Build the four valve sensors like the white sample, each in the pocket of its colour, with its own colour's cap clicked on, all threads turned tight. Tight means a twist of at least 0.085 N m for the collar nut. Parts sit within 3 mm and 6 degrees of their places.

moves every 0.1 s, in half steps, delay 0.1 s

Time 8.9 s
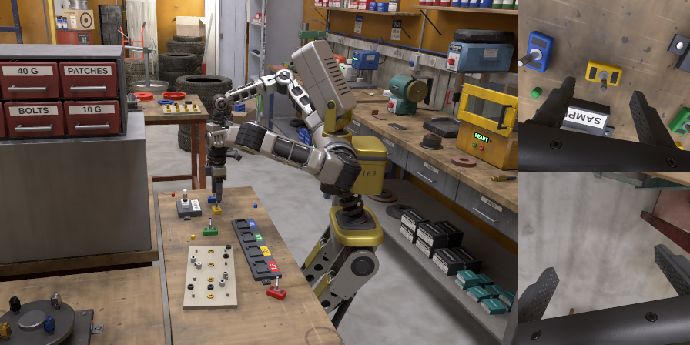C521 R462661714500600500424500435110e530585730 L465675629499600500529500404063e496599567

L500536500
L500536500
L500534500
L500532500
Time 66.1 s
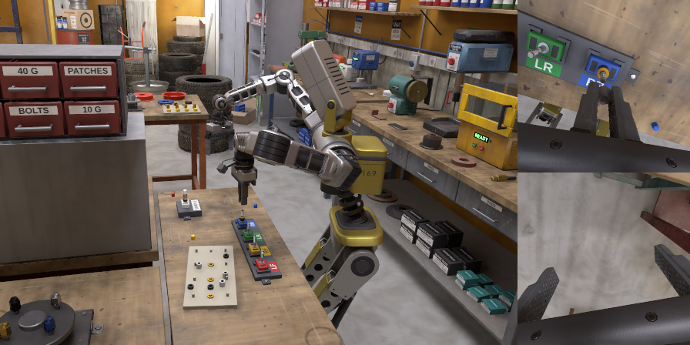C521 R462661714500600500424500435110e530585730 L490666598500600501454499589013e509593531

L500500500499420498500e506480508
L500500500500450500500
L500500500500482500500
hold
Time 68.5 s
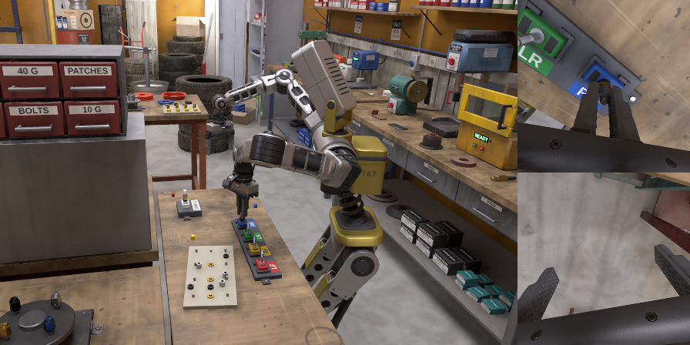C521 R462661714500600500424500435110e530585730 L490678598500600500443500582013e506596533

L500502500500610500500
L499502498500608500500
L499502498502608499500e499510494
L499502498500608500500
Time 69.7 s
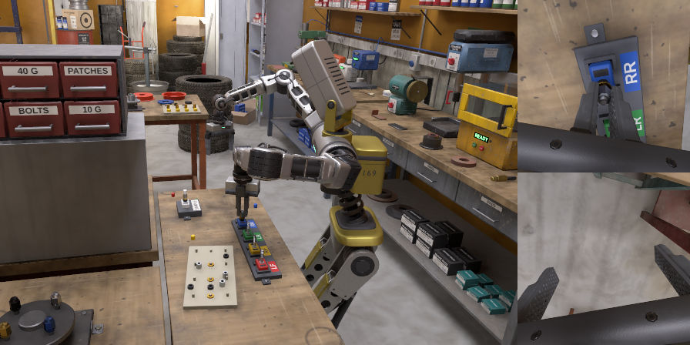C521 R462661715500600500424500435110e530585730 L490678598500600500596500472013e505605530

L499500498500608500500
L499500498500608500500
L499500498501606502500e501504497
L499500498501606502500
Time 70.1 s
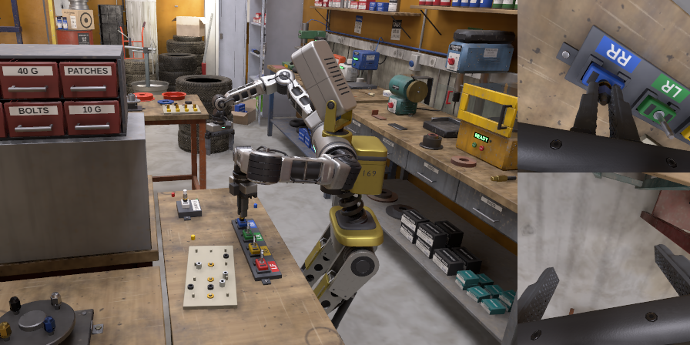C521 R462661714500600500424500435110e530585730 L490678598500600500545500411013e505607529

L497500499498608501500
L498500501498608501500
L498500501501606502500e500504500
L498500501501606502500
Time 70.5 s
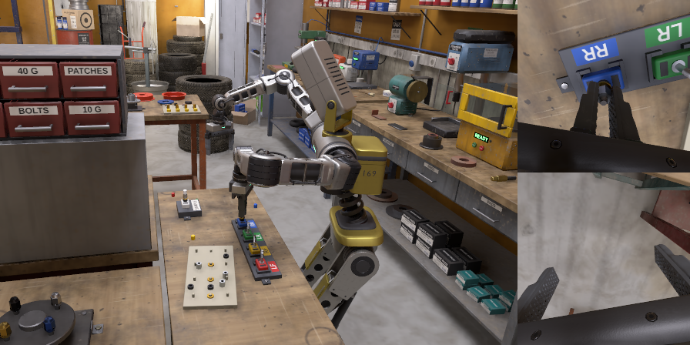C521 R462661714500600500424500435110e530585730 L490678598500600500475500403013e504609529

L498500501501608502500
L498500501500600500500e499504498
L499500498500562500500
hold
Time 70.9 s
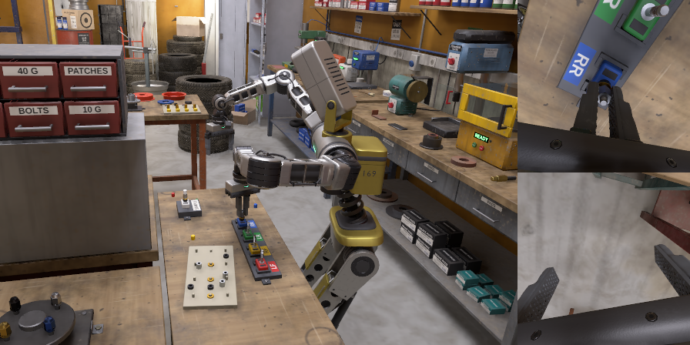C521 R462661714500600500424500435110e530585730 L490678598500600500411500454013e504610528

L500500500
hold
L500500500500500500511
hold
hold
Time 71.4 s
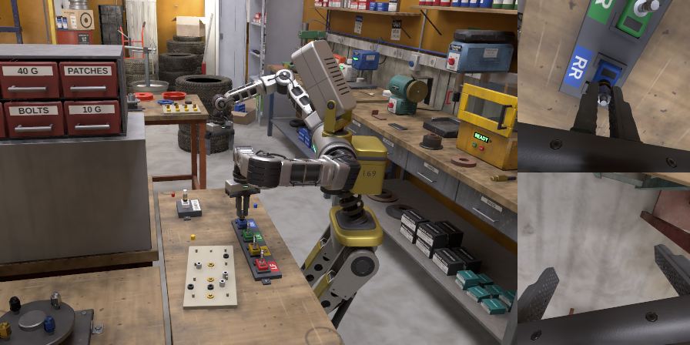C521 R462661714500600500424500435110e530585730 L490678598500600500409500458023e504610528

hold
L500500500500494500500
L500500500500456500500
L500500500500414500500
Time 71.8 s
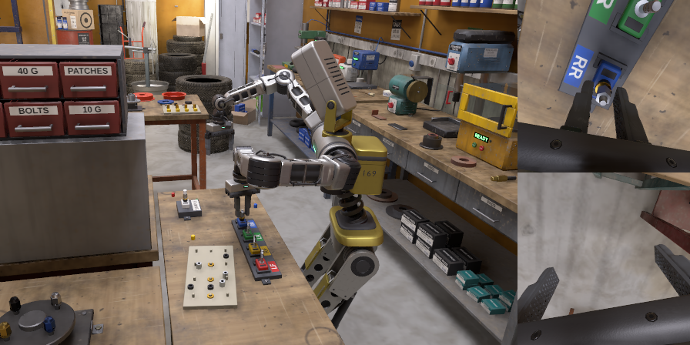C521 R462661714500600500424500435110e530585730 L490678598500600500410500456024e504610528

L500500500500398500500e500492504
L500500500500396500500
L500500500500394500500
L500502500499394498500e500490504
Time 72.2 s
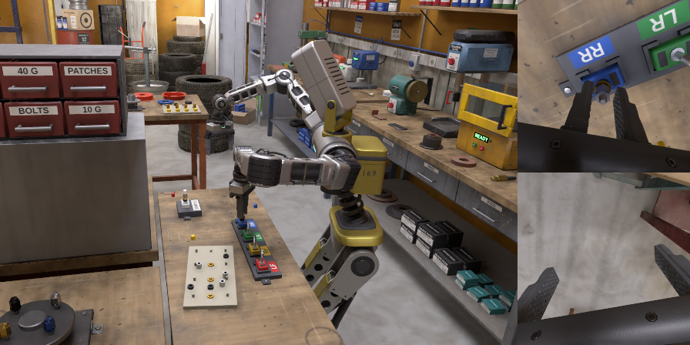C521 R462661714500600500424500435110e530585730 L490678598499600500470500405024e505608528

L500500500499394498500
L500498500500394500500
L500500500500396500500
L500502500500396500500e501486506
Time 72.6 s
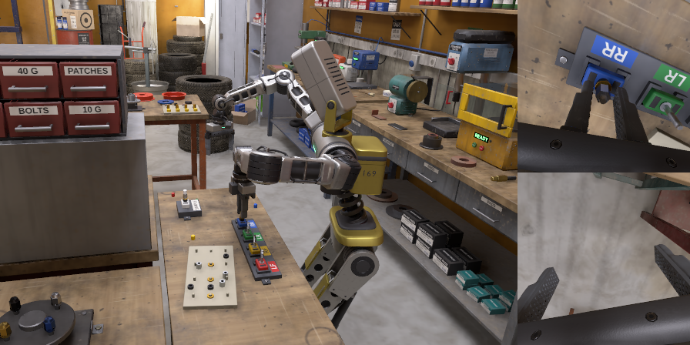C521 R462661714500600500424500435110e530585730 L490678598500600500549500413024e505607529

L500500500500394500500
L500498500500394500500
L500500500500394500500
L500500500500394500500
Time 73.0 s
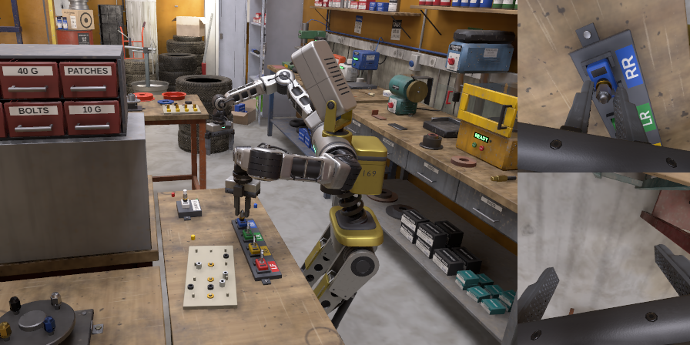C521 R462661714500600500424500435110e530585730 L490678598500600500597500474024e505605530

L500500500499396498500e501486506
L500500500499396498500
L500500500500394500500
L501500502500394500500
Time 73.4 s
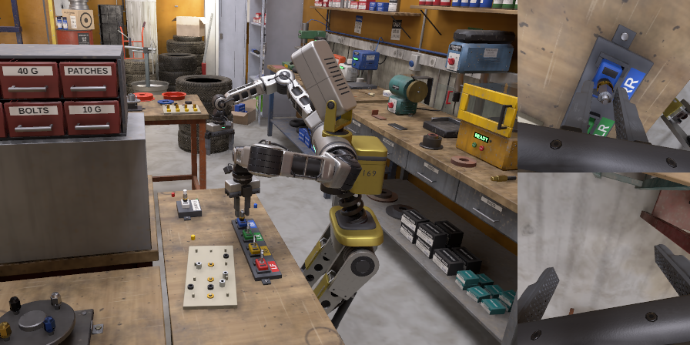C521 R462661714500600500424500435110e530585730 L490678598501600500586500552024e505602531

L500500500498394501500e501488506
L500500500498394501500
L500500500500396500500e503484505
L500500500500396500500
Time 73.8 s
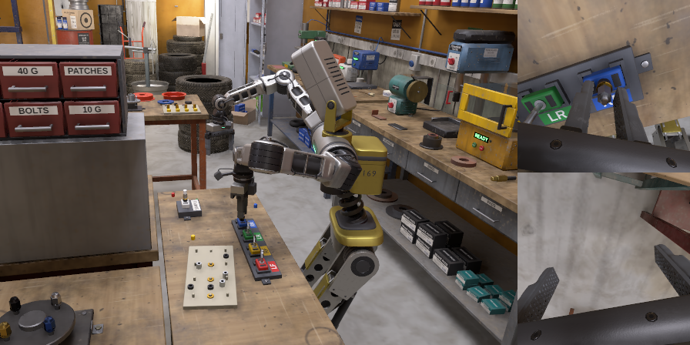C521 R462661714500600500424500435110e530585730 L490678598500600500522500598024e505600531

L500500500500394500500
L500500500500394500500
L500500500500394500500e503482507
L500500500500402500500
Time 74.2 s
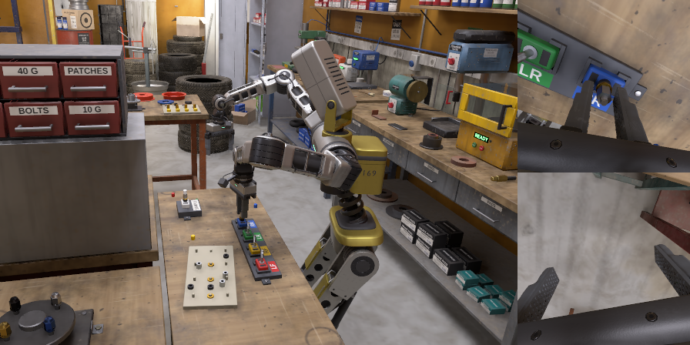C521 R462661714500600500424500435110e530585730 L490678598500600500445500583024e506598532

L500500500500440500500
L500500500499480498500
hold
L500500500500500500476
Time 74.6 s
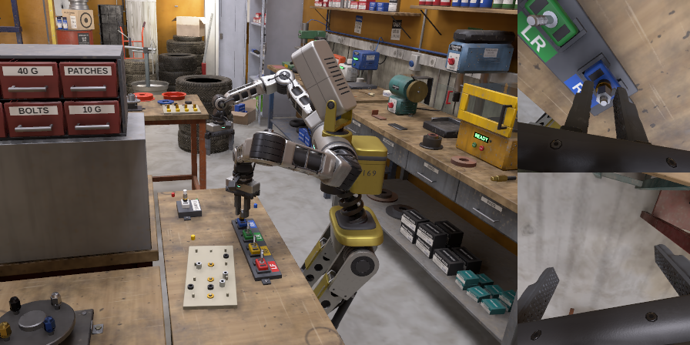C521 R462661714500600500424500435110e530585730 L490678598500600500418500557024e506595533

hold
hold
hold
L500500500500502500500
L500500500500516500500
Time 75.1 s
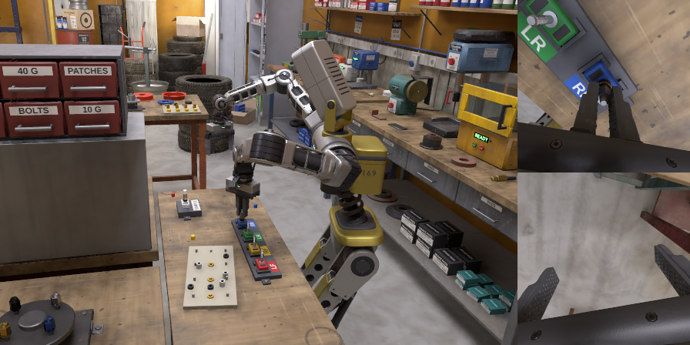C521 R462661714500600500424500435110e530585730 L490678598500600500418500558013e506595533

L500502500500536500500
L500502500500566500500
L500502500500590500500
L500502500500600500500e498510496
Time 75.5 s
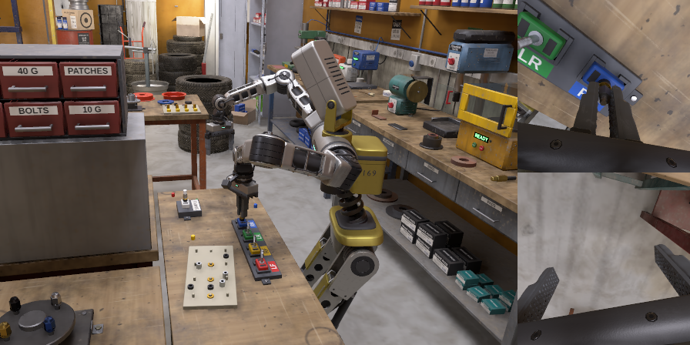C521 R462661714500600500424500435110e530585730 L490678598500600500445500584013e506597533

L500502500502604499500
L500502500502604499500
L500502500500604500500
L500502500501604502500e498510496
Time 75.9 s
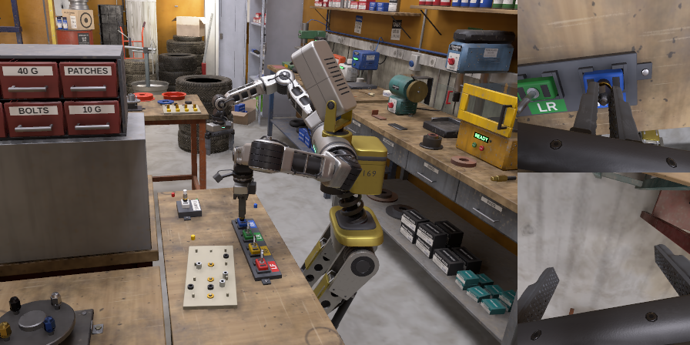C521 R462661714500600500424500435110e530585730 L490678598501600500521500598013e505600531

L499500498500604500500
L499500498500602500500
L500502500500602500500e498510496
L502502499500604500500
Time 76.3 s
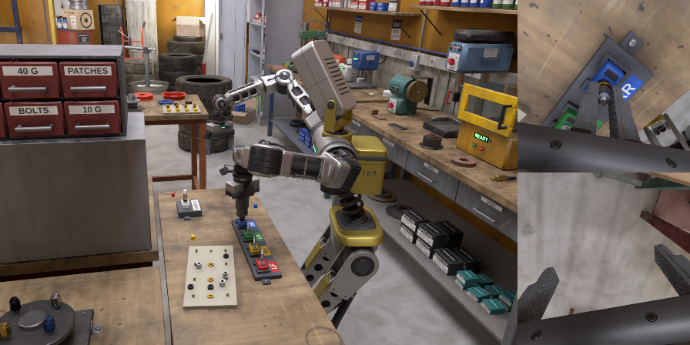C521 R462661714500600500424500435110e530585730 L490678598500600500584500555013e505602531

L499500498500604500500
L499500498500604500500e500506496
L499500498500604500500
L499500498500604500500
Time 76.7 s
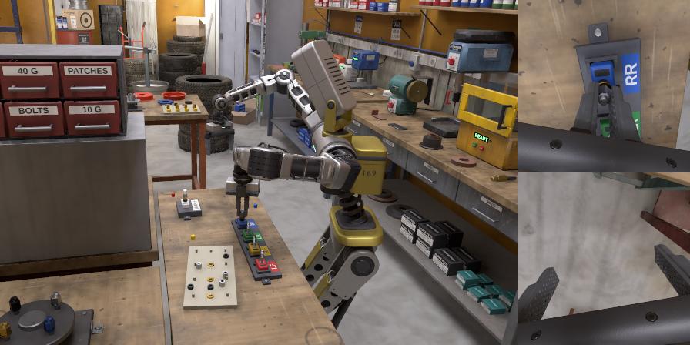C521 R462661714500600500424500435110e530585730 L490678598500600500598500478013e505604530

L499500498500602500500e500504500
L499500498500602500500
L499500498498604501500
L499500498500604500500
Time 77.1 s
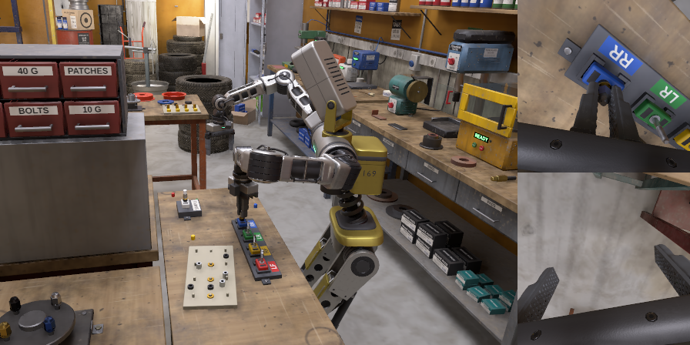C521 R462661715500600500424500435110e530585730 L490678598500600500554500416013e505606529

L500500500500604500500e499504498
L500500500501604502500
L500500500501604502500
L498500501500604500500
